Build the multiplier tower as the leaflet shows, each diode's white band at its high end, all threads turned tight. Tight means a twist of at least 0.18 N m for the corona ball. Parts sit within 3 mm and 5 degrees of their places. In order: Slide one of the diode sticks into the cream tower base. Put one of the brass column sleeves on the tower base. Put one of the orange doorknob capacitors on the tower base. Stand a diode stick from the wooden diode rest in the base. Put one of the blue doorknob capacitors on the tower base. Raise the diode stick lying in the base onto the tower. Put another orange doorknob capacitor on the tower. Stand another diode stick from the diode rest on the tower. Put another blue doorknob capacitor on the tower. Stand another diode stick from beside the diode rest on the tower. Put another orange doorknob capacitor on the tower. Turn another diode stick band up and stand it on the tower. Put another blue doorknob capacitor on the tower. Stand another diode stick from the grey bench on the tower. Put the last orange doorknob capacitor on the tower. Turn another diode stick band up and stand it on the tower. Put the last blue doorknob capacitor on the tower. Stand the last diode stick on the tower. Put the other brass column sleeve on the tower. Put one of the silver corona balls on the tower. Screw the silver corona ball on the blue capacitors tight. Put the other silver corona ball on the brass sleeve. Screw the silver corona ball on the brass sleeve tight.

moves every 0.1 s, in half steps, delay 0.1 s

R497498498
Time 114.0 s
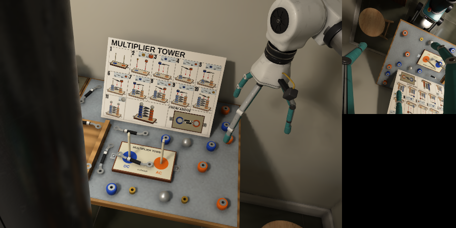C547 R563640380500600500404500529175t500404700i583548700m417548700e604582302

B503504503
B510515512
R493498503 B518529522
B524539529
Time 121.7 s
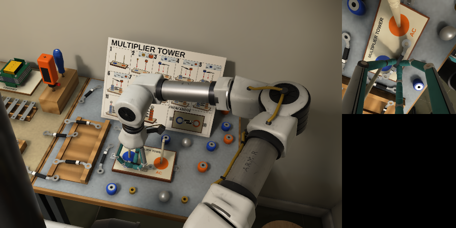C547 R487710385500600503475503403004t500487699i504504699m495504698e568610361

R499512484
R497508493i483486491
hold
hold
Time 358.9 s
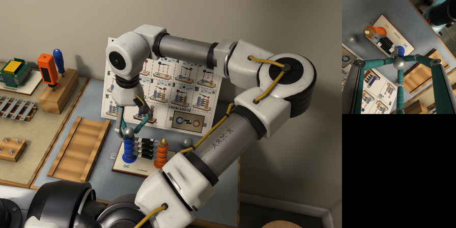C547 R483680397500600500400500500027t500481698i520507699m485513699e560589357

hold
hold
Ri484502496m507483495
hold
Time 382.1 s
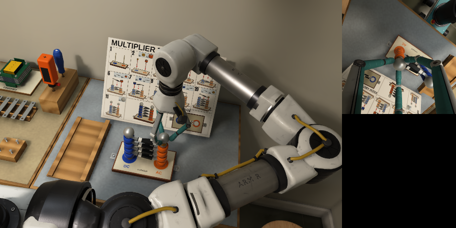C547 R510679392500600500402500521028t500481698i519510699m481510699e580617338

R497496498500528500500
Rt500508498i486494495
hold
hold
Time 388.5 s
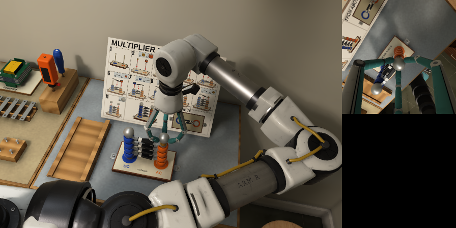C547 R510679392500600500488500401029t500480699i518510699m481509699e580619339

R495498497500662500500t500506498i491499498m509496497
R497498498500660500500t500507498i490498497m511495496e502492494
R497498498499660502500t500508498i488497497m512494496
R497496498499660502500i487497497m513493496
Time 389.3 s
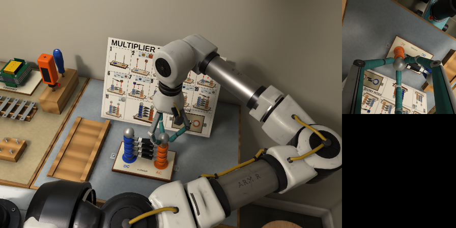C547 R510679392500600500405500530029t500480699i518511699m480510699e580617339

Rm510495497
hold
hold
hold
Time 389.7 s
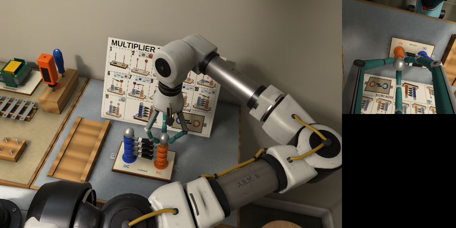C547 R510679392500600500412500547029t500480699i518511699m480510699e580617339

R498498499500508500500t500504499i493498498m507496498
R498498499500516500500t500501499i498499499m502499499
R498498499500518500500t500499500i501500500m499500500
R497498498500508500500t500499500i501501500m499500500
R497498498500460500500t500498500i501502500m498501500
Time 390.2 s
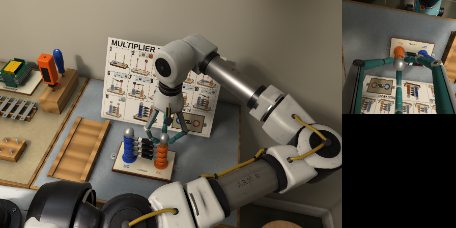C547 R510679392500600500415500552031t500479698i520511699m480511699e580617339

R497498498500408500500t500497500i501502500m498501500
R498498499500368500500t500497500i502502500m498501500
R498498499500348500500t500497500i502501500m499501500e503508495
R498496499500342500500t500498501i502500500
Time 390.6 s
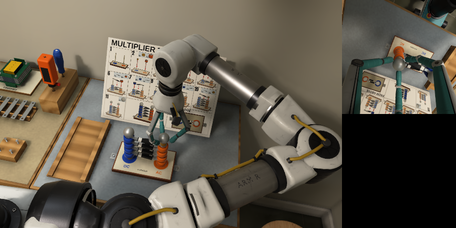C547 R510679392500600500402500518037t500476699i521513699m478512699e580618339

R497496498501338498500t500498501
R497496498501338498500i501500500e502506497
R497498498500338500500
R498498499500338500500
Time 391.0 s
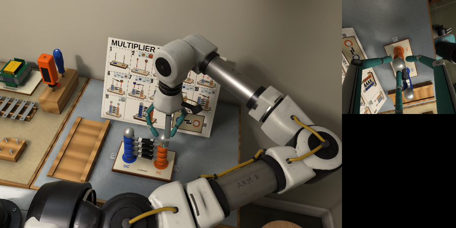C547 R510679392500600500423500436040t500473700i523513699m477513699e580619339

R498498499500338500500e505508493
R498498499502338501500
R497498498502338501500
R497498498500336500500e503506495
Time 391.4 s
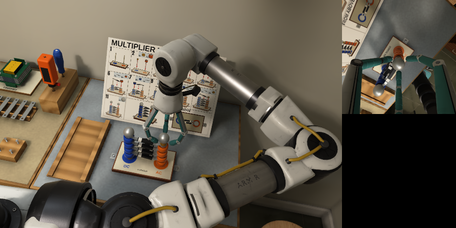C547 R510679392500600500502500400040t500473700i523513699m477513699e580619340

R497498498500336500500
R498496499500336500500
R498498499502338501500
R498498499502338501500e503504492
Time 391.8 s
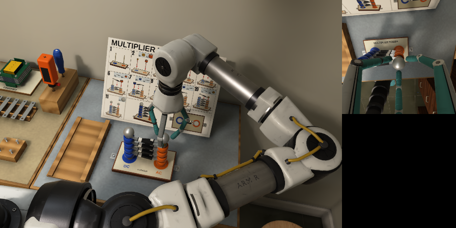C547 R510679392500600499580500440040t500473700i523513699m477513699e580620340

R497498498502338501500
R497496498501338498500
R497498498501338498500
R498498499500338500500
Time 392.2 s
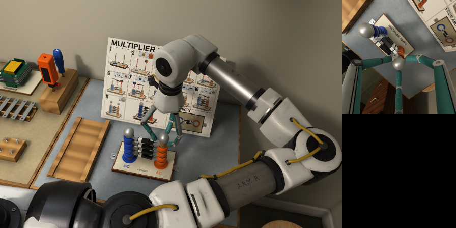C547 R510679392500600500597500524040t500473700i523513699m477513699e580621340

R497498498500338500500e505508493
R497496498500338500500
R497498498500336500500
R497498498500336500500e505508493
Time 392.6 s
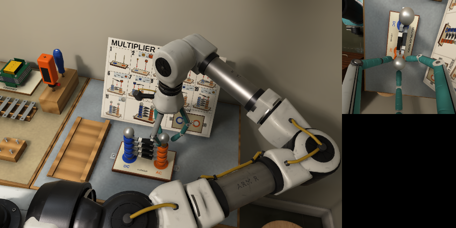C547 R510679392500600500542500591040t500473700i523513699m477513699e580622340

R498498499500346500500
R498498499500388500500
R498498499500436500500
hold
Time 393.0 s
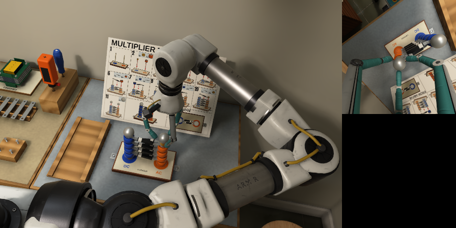C547 R510679392500600500461500592040t500473700i523513699m477513699e580623340

hold
hold
hold
R497496498501498498500t500503500i498499500m502499500
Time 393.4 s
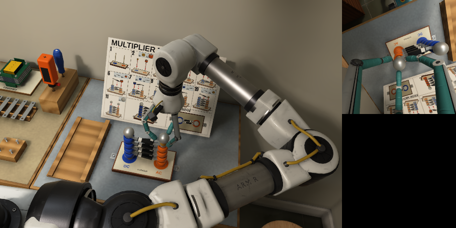C547 R510679392500600500451500587040t500473700i523513699m477513699e580624341

R497496498501494498500t500505500i496498500m504498500
R497496498500492500500t500505500i496498500
R497496498500500500500t500504500i496498500m504498500
R498498499500544500500t500503499i497498499m503499499
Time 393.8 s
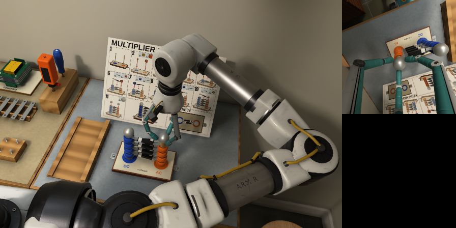C547 R510679392500600500448500586032t500478700i520512700m480511699e579623341

R498498499500594500500t500506498i492495497m508496497e504496491
R497498498500632500500t500510496i486492495m513492495
R497498498500652500500i486494496
R497498498500658500500e504496491
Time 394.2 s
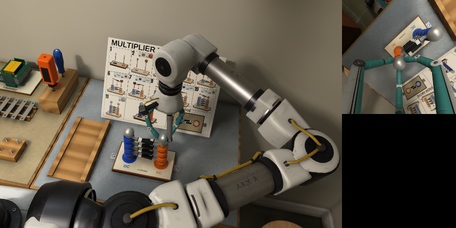C547 R510679392500600500495500600028t500480698i519510699m483511698e579623341

R498498499500660500500t500509498m511492497
R498498499500660500500
R498498499500662500500e505496489
R498498499500662500500
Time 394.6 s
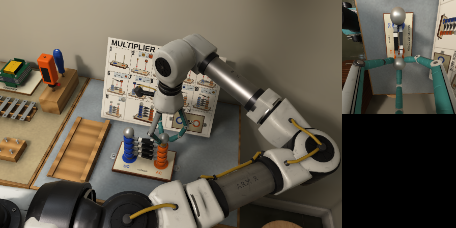C547 R510679392500600500574500568028t500480699i519510699m483510699e580622340

R498498499500662500500
R498498499500660500500e504496491
R498498499500660500500
R499498497500660500500
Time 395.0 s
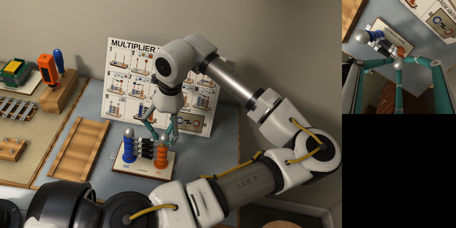C547 R510679392499600500599500486028t500480699i518510699m482510699e580621340

R499498497500662500500i486496496m510492496e501490491
R499498497498662499500
R498498496498662499500
R498498496500660500500
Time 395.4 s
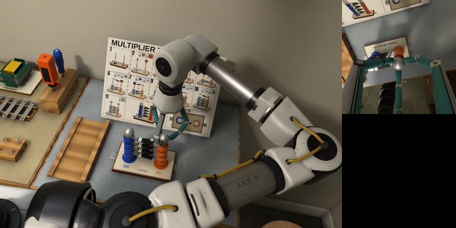C547 R510679392500600500551500414028t500480699i517510699m482509699e580620339

R498498496500660500500
R498498496500660500500e504496491
R497498498500662500500i489495496m512494496
R497498498498662499500
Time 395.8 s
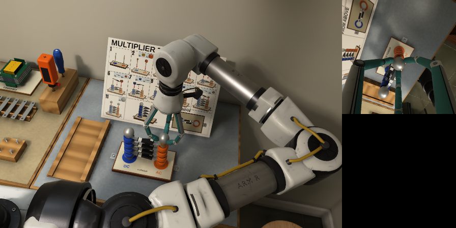C547 R510679392499600500466500406028t500480699i517511699m481509699e580620339

R497498498498662499500t500508498i491495497m511495497e501490496
R497498498500660500500t500506499i493497498m508496498
R497498498500660500500
R498498496500660500500m508495497
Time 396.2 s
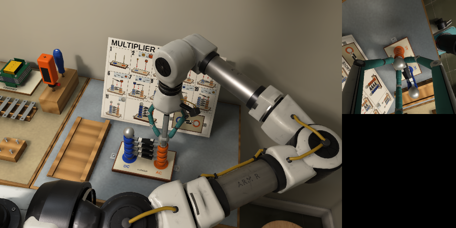C547 R510679392500600500406500467029t500480699i518510699m482510699e580618339

R497498498500654500500t500506498
R497498498500612500500
R497498498500564500500
hold
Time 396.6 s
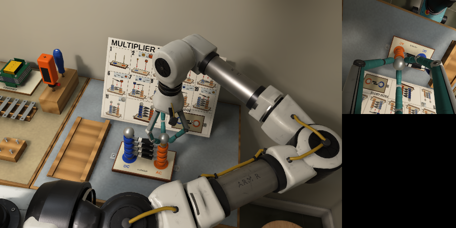C547 R510679392500600500409500541029t500480699i518511699m481510699e580618339

R498498499500510500500
hold
hold
hold
